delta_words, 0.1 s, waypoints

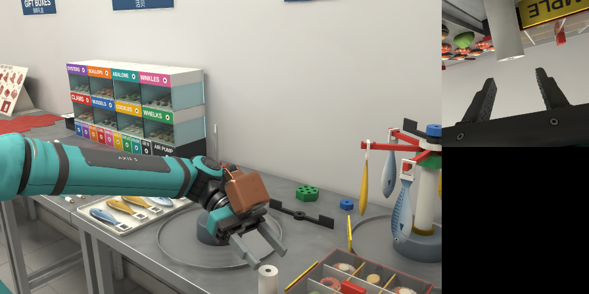R 73 420 647, 55 38 -74, 80 0 60, 56. Base. Camera 528, -1 31 95, 100 3 0

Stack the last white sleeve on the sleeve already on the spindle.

R right 1 down 37 tipaway 0
